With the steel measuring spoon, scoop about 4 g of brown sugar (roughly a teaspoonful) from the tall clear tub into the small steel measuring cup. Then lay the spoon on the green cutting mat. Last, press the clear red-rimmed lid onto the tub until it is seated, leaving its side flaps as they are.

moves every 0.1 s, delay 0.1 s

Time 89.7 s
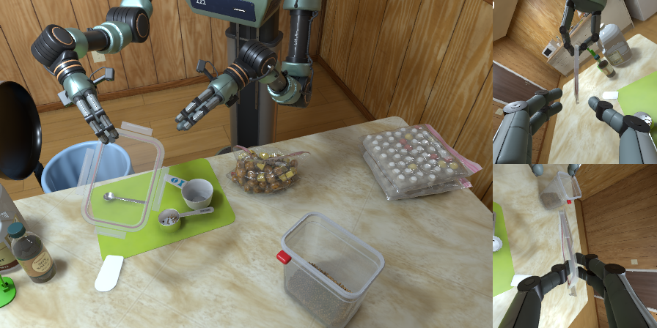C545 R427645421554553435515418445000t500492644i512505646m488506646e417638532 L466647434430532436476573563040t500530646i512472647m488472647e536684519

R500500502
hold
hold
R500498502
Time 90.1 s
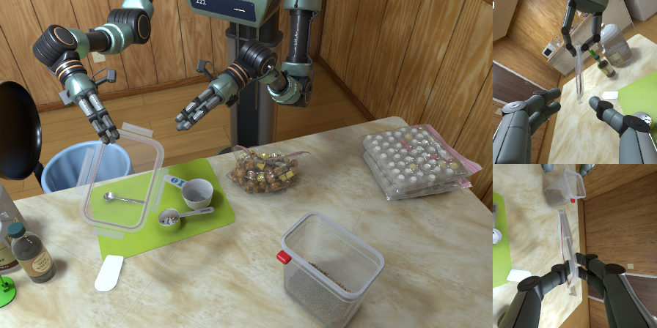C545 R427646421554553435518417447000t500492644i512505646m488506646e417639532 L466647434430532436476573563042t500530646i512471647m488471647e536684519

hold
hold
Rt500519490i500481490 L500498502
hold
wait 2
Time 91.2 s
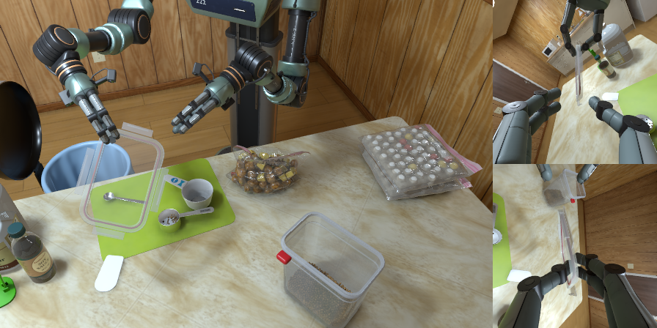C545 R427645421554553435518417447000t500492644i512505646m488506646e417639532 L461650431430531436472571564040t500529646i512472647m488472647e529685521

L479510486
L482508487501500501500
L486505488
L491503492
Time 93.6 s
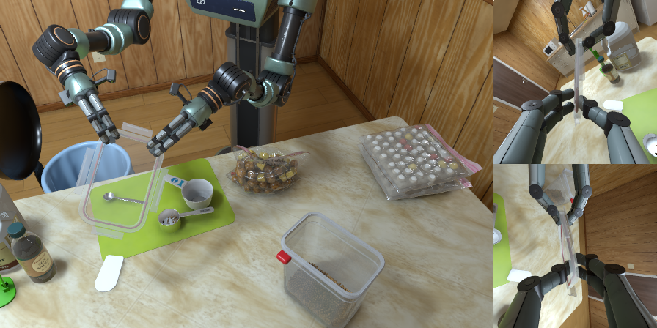C545 R427645421554553435518417447000t500492644i512505646m488506646e417639532 L451655422430530435470569565000t500509647i512492647m488492648e520682520

Lt500482490i500513493m500515492
Lt500477486i500517491m500519490
Rt500514493i500485492m500488494 Lt500478487
Rt500505498i500495498m500496498
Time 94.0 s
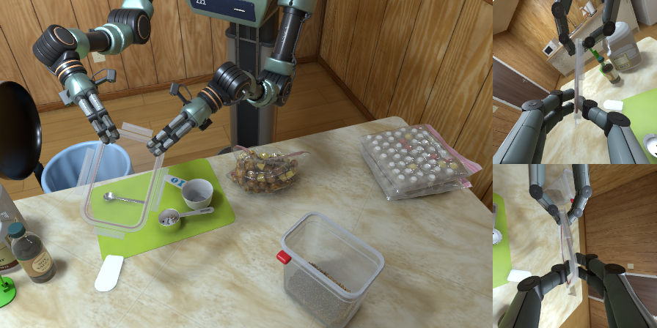C545 R427645421554553435518417447000t500491644i512505646m488506646e417639532 L451655422430530435470569565000t500507645i512493646m488494647e520682520

Rt500499500i500501500m500501500 Lm500519491
Rt500498500i500502500m500502500
Rt500497500i500503500m500503500
Rt500496500i500503500m500504500
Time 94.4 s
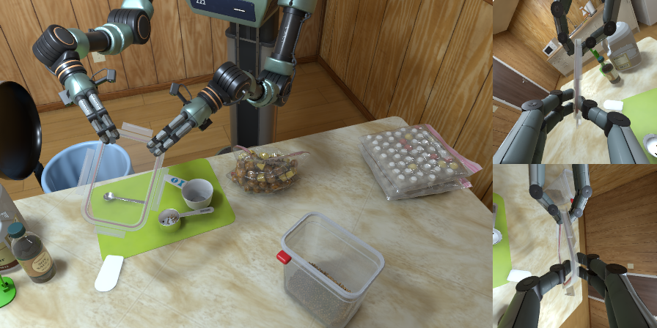C545 R427645421554553435518417447002t500489645i512508647m488508646e417639532 L451655422430530435470569566000t500507645i512493646m488494647e520682520

Rt500486500i500515499m500513500
Rt500477500i500519499m500519500
Rt500481500
Rt500492500i500510500
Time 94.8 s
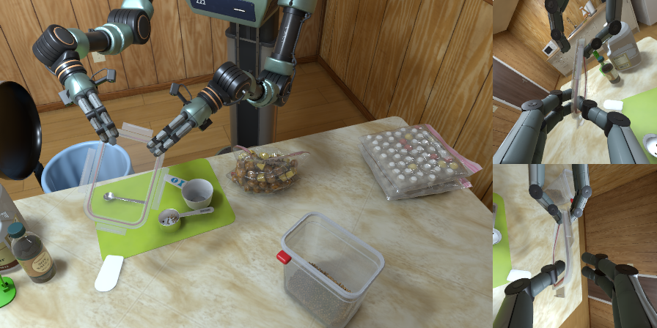C545 R427645421554553435518417447037t500470645i512524646m488524646e417639532 L451655422430531435470569566000t500507645i512492646m488494647e520682520

Rt500501500
hold
hold
hold
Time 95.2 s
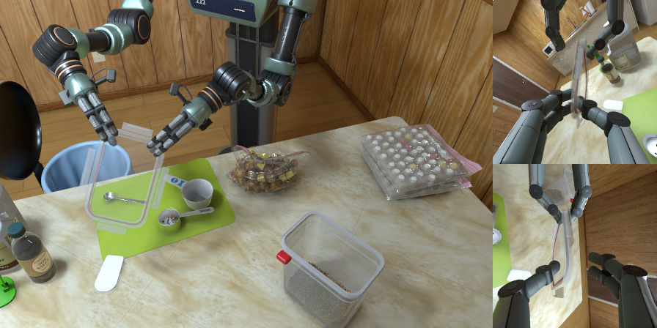C545 R427645421554553435518417447040t500470645i512528646m488528646e417639532 L451655422430531436470569566000t500507645i512492646m488494647e520682520

hold
hold
hold
hold
R500498503
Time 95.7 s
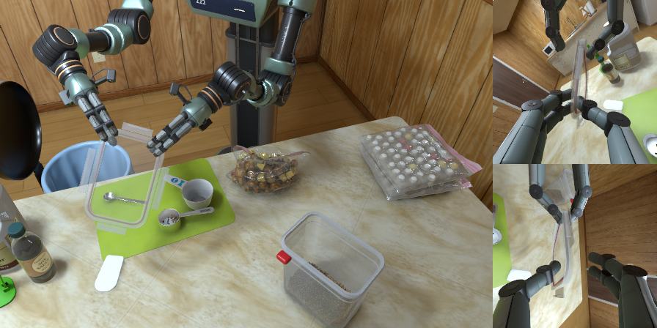C545 R427645421554553435518417447040t500470645i512528646m488528646e417639532 L451655422430531436470569566000t500507645i512492646m488494647e520682520

R496494507
R491490512
R486484518 Lt500480489i500518491m500519490
R483478523 L501499501499499500500
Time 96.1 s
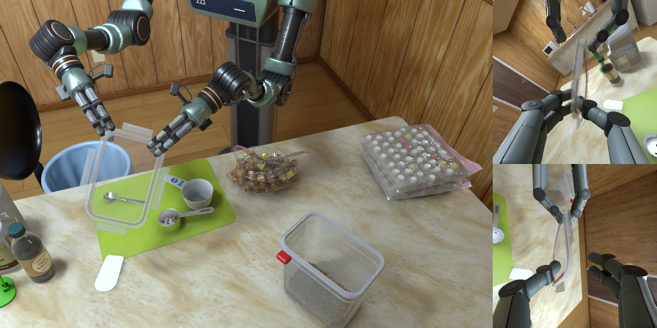C545 R424642425554553435518417447040t500470645i512528646m488528646e415641533 L451655422430531436470569566000t500507645i512492646m488494647e520682520

R480471526 L505499501498498500500
R481468525 L510500500497496499500
R485473521 L519502497495493496500
R491482514 L528503495493490494500
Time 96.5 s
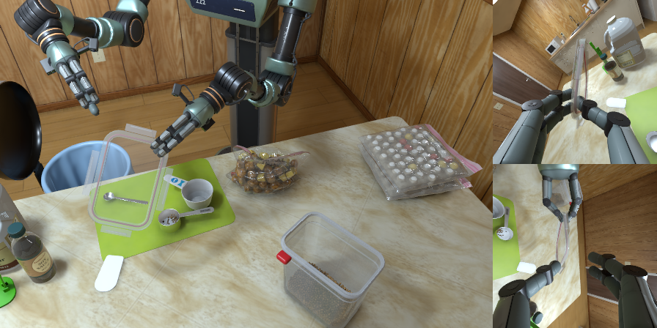C545 R416631434554553435518417447040t500470645i512528646m488528646e410642535 L455656422434529430468573561000t500507645i512492646m488494647e522683521

R495490507 L539505493490486493500
L546507492488483492500
L547507493488483491500
L546506493488484490500
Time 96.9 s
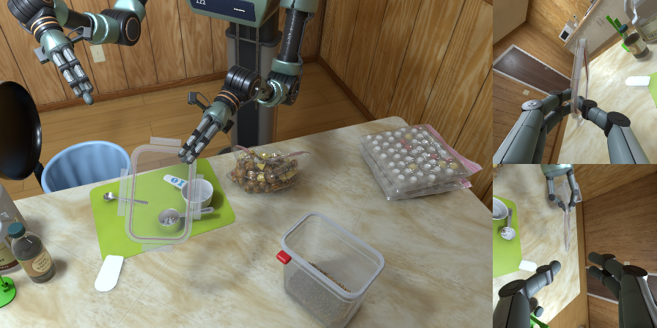C545 R415628436554553435518417447040t500470645i512528646m488528646e408641535 L473658418454524415466584542000t500507645i512492646m488494647e530687528

L547507493488484489500
L547507493488484489500
L546508494488485489500
L545508495489486489500
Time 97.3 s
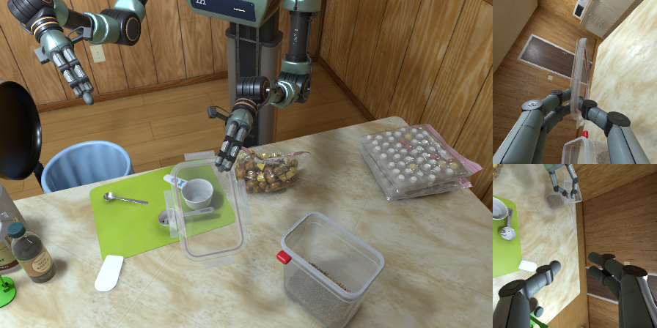C545 R415628436554553435518417447040t500470645i512528646m488528646e408641535 L493661414477514404474594520000t500507645i512492646m488494647e540690533

R501499502 L546510496490486489500
L547511496490485489500
L545513496491486489500
L544514496492487489500
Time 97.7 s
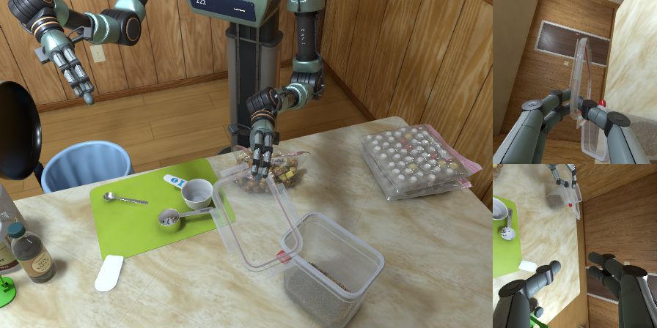C545 R415628436554553435518417447040t500470645i512528646m488528646e409641535 L512666412498503400487599503000t500507645i512492646m488494647e551690536

L544517497493488490500
L545520498494488491500
L540520498495489493500
L533518499496491495500
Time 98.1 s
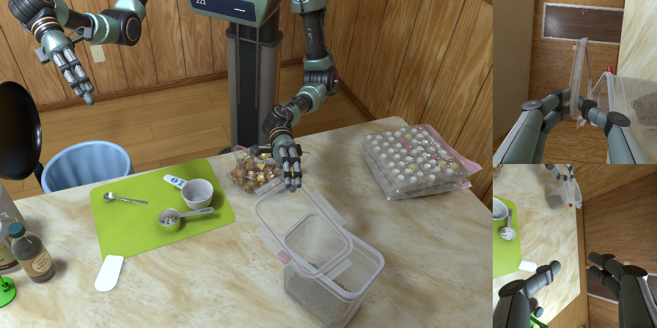C545 R415628436554553435518417447040t500470645i512528646m488528646e409641536 L530674410513494401500600494000t500507645i512492646m488494647e561688538

L522514500497494497500
L514509501498496499500m500520489
L507503501
L502500501500499500500
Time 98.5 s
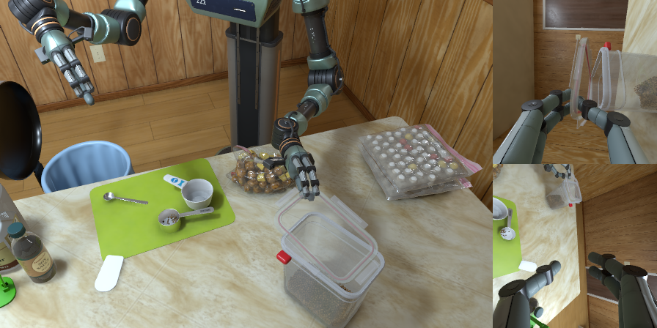C545 R415628436554553435518417447040t500470645i512528646m488528646e409641535 L538679410519491402503600491000t500507645i512492646m488494647e564687538

hold
hold
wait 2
R499499501
hold
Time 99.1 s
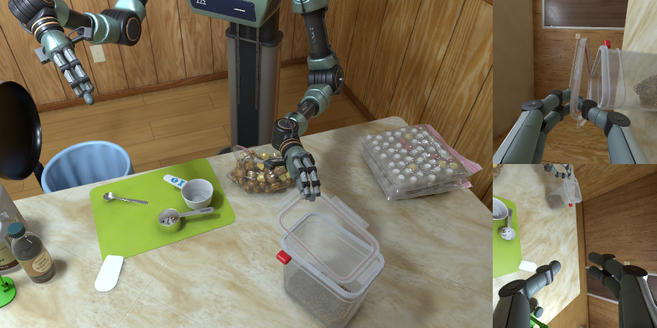C545 R415628435554553435518417447040t500470645i512528646m488528646e409641535 L537679410519491402503600491000t500507645i512492646m488494647e563687538

hold
hold
L500501501498500499500
L501504501497500498500t500481490
L501509501495499497500
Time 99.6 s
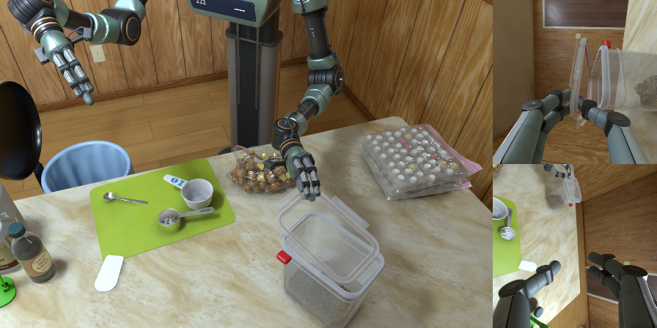C545 R415628435554553435518417447040t500470645i512528646m488528646e408641535 L538680410519489402504599490000t500507645i512492646m488494647e563687538

L500513502493499496500
L499515501494500496500
L499514501495500497500
L500512501
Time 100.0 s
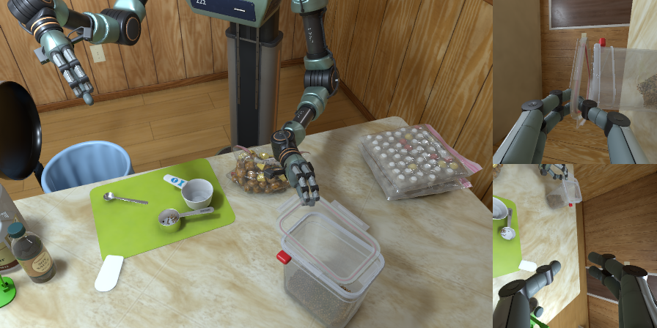C545 R415628435554553435518417447040t500470645i512528646m488528646e408641535 L538685410519481404509598482000t500507645i512492646m488494647e559688538

L500509501
L501506501
L501504501t500485493i500514493m500516492
Lt500495498i500505498m500505498
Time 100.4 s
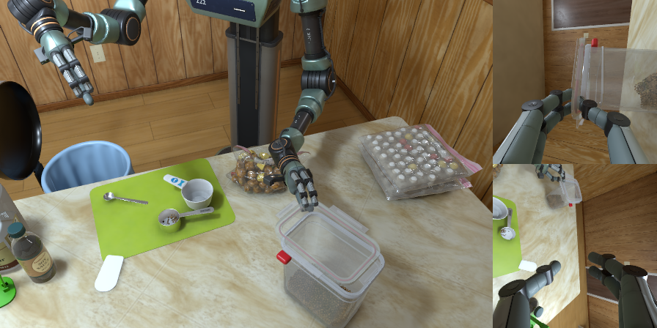C545 R415628435554553435518417447040t500470645i512528646m488528646e408641535 L538689410519479404509598480000t500507645i512493646m488494647e558689538

Lt500501500i500499500m500499500
Lt500502500i500498500m500497500
Lt500503500i500497500m500497500
Lt500504500i500496500m500496500
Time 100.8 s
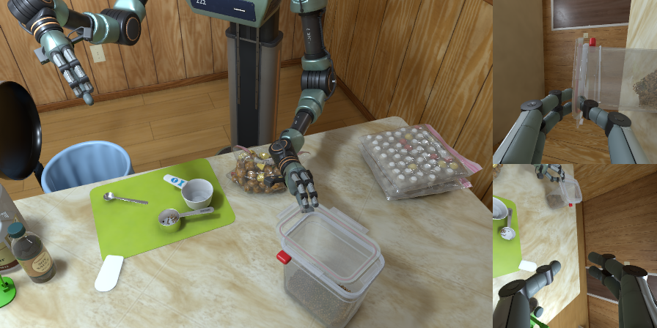C545 R415628435554553435518417447040t500470645i512528646m488528646e408641535 L538690410519479404509598481001t500510645i512490647m488492647e558689538

Lt500513500i500488500m500487500
Lt500518500i500484500m500482500
Lt500515500
Lt500508500
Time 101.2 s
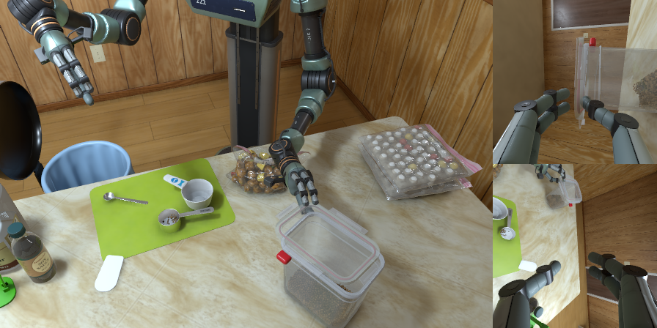C545 R415628435554553435518417447040t500470645i512528646m488528646e408641535 L538689410519479404509598481027t500523645i512479647m488479647e558689538

Lm500496499
hold
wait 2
L500500502
hold
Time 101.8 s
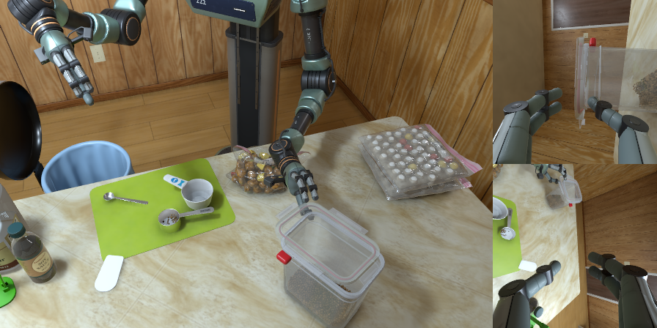C545 R415628435554553435518417447040t500470645i512528646m488528646e408641535 L538689410519479404509598481038t500528645i512473647m488473646e558689538

hold
L499500502
L499500504501500500500
L498499511503500501500
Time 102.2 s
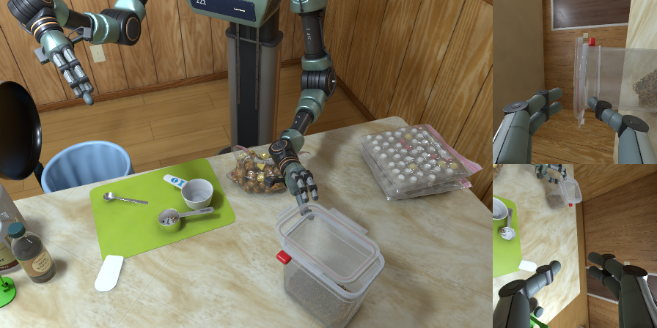C545 R415628435554553435518417447040t500470645i512528646m488528646e408641535 L538690410519479404509598481038t500528645i512473647m488473646e558689539

L497498518505500501500
L496499520506500501500
L496499517505500501500
L498499510
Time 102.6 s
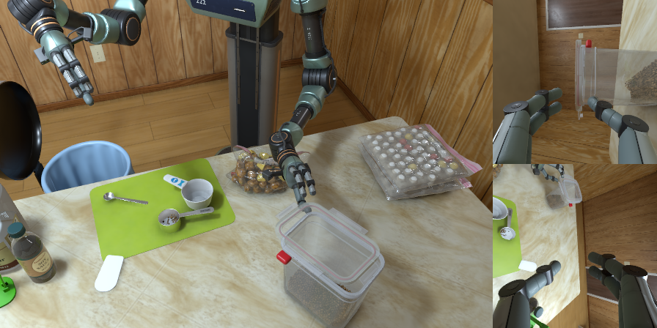C545 R415628436554553435518417447040t500470645i512528646m488528646e408641535 L536690417520487403508599488038t500528645i512473647m488473646e560689545

hold
hold
hold
L500501502504500502500
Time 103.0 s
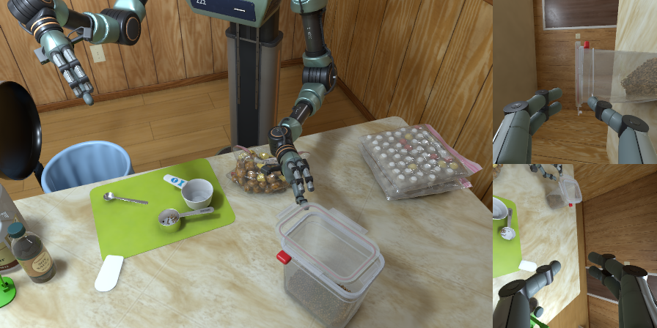C545 R415629435554553435518417447040t500470645i512528646m488528646e408641535 L536691418520488403508599489038t500528645i512473647m488473646e560690546

L500505504510500504500
L500509506516500506500
L500512506520500507500
L500511503519500507500
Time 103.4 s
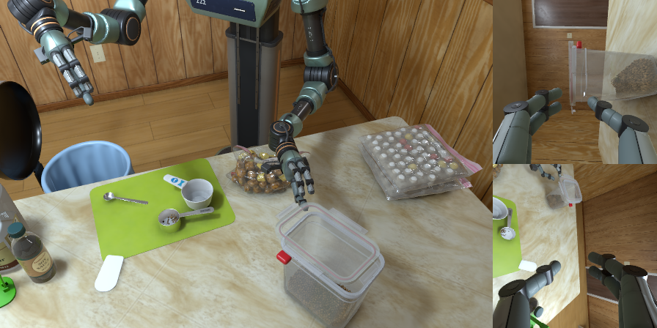C545 R415628435554553435518417447040t500470645i512528646m488528646e408641535 L536694419520505402501600506038t500528645i512473647m488473646e562689547

L500509499515500505500
L501504494509500503500
L502501491m500502500
L502499489
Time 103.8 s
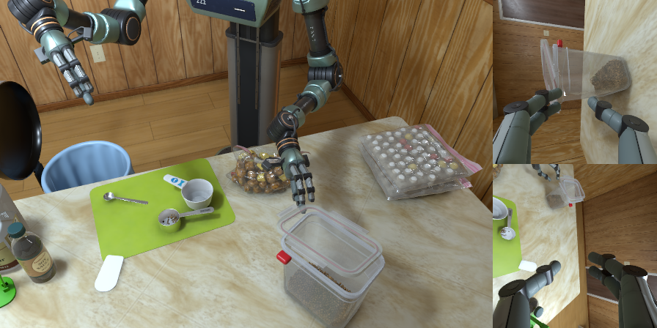C545 R415628436554553435518417447040t500470645i512528646m488528646e408641535 L536697418519524405495597523038t500528645i512473647m488472646e564688543

L502498489
L502498489
L502498490m500503500
L502498491
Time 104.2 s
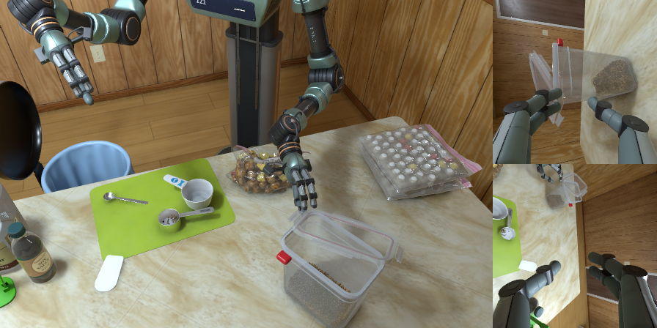C545 R415628436554553435518417447040t500470645i512528646m488528646e408641535 L537697413519524405495597523038t500528645i512473647m488472646e564687539

L501499494t500497500i500503500m500501500
L500498500t500495500i500505500m500501500
L499495506t500495500m500501500
L497489513501500500500t500495500i500505500m500500499
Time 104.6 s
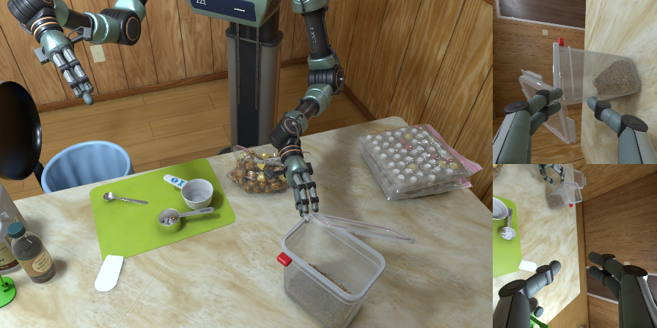C545 R415629435554553435518417447040t500470645i512528646m488528646e408641535 L537697411519524405495597523034t500525645i512476647m488472647e564687538

L494482517501500499500t500495500i500505500m500499500
L491473511503500496500t500495500i500505500m500499500
L488465502507499494500t500495500i500505500
L490463487511498495500t500495500i500505500
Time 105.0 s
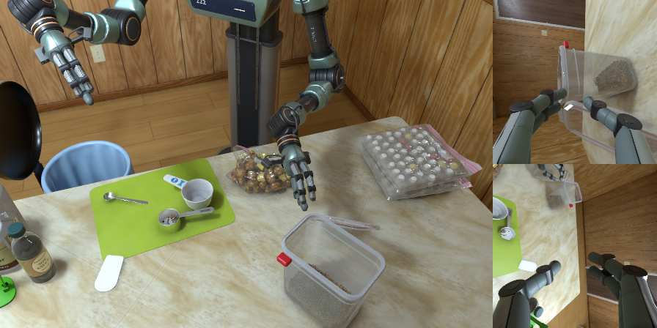C545 R415628436554553435518417447040t500470645i512528646m488528646e408641535 L535689416520526406499596527026t500519645i512481647m488471646e562687537

L494467475515497496500t500495500i500505500
L501474464520497498500t500495500i500505500
L507479457524498501500t500495500i500505500
L515486454526499505500t500495500i500505500
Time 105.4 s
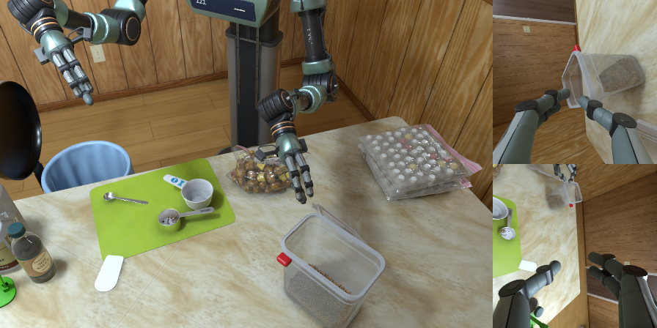C545 R415629435554553435518417447040t500470645i512528646m488528646e408641535 L533677404525547415501587549017t500513645i512487647m488471646e555680514

L521492455526500508500t500495500i500505500
L523499460524502511500t500495500i500505500
L521505467520502512500t500495500i500505500
L519507474516502511500t500495498i500504498m500505499
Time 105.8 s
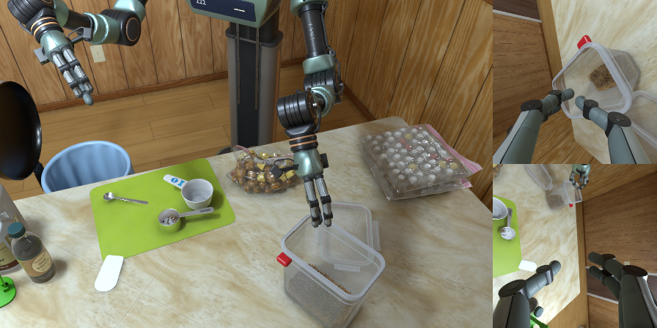C545 R415629435554553435518417447040t500470645i512528646m488528646e409641535 L542677387517576438493564576009t500508645i512492647m488471646e554661492

L515507482512502509500t500498500i500503500m500502500
L509506490508502506500m500505500
L504503497m500504501
Lm500504500
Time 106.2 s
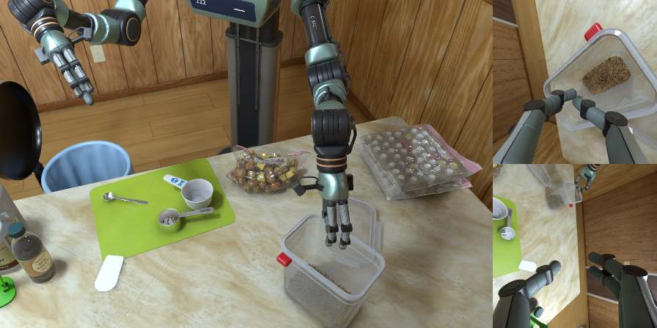C545 R415628435554553435518417447040t500470645i512528646m488528646e409641535 L547680380507586450489550586004t500505645i512495647m488474646e553652485

L500499502m500505500
Lm500505500
Lm500505500
Lm500505500
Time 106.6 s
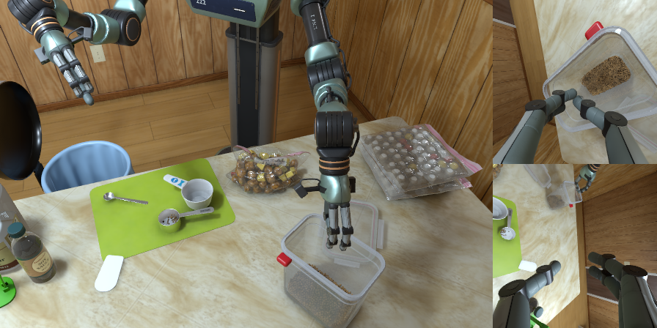C545 R415628435554553435518417447040t500470645i512528646m488528646e408641536 L547680379506587450489550586001t500506646i512495647m488480647e553651485

Lm500505500
Lm500505500
Lm500505500
Lm500505500
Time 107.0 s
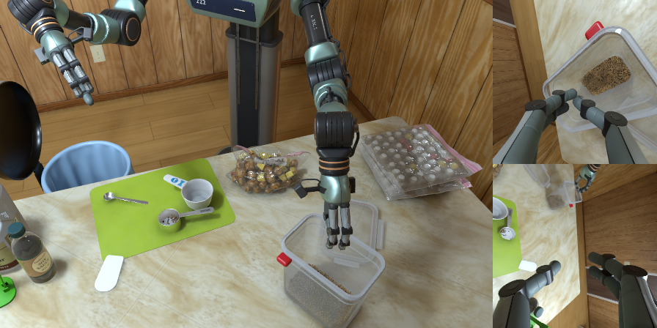C545 R415628435554553435518417447040t500470645i512528646m488528646e408641536 L547680379506587450489550586000t500506646i512495647m488485647e553651485

Lm500505500
L500497504m500505500
L503495509499503498500m500505500
L507492516499508496500m500505500
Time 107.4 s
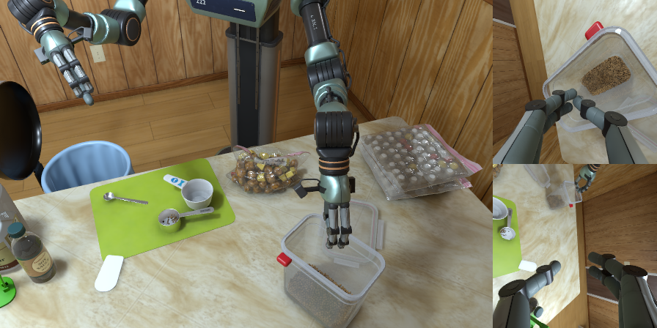C545 R415628435554553435518417447040t500470645i512528646m488528646e408641535 L547680380506587450489550586000t500506646i512495647m488491647e554652486

L511489527499514493500t500493497i500506497m500505498
L515490537499519491500t500486492i500512494m500509495
L518497546500525488500t500483491i500514493m500511494
L519506550502529485500t500486492i500512494m500509495
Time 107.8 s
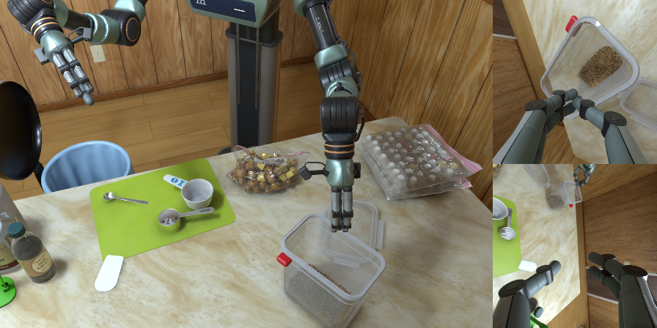C545 R415628435554553435518417447040t500470645i512528646m488528646e408641535 L552677392505585448514551585000t500503644i512497646m488496645e571658496

L517516549505530484500t500491495i500508496m500505497
L516524545507530485500t500499499i500503499m500499500
L515531541509531485500t500501500i500501500m500498501
L516537540511533485500i500501500
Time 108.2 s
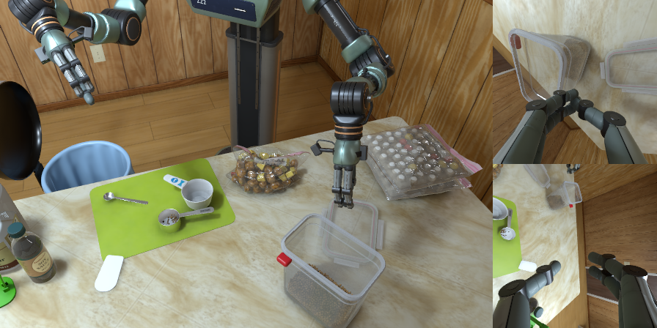C545 R415628436554553435518417447040t500470645i512528646m488528646e408641536 L559685411502588452558538572000t500503644i512497646m488495645e593652510

L516538536513534487500
L517538534514534489500i500501499
L517535531514532491500
L518534530514532492500m500501500
